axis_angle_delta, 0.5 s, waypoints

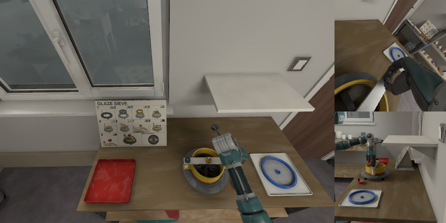R 459 -338 147, 0 0 -100, 21 -98 0, 21, tips 15 28 124, 24 64 125, 6 64 125, -10 40 64, -21 39 58. Base. Camera 134 -8 820, 70 -3 -71, -4 -100 0

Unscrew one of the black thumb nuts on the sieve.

position: -0.1 0.1 0.0; rotation: -0.02 0.01 1.00 20.5; gripper: 0.5; thumb: 0.3 2.9 -1.2; index: -0.3 -1.7 -0.6; middle: -0.1 -1.7 -0.7; ring: 0.0 0.0 -0.6; little: 0.1 0.1 -0.5
base: 0.0 0.0 0.0
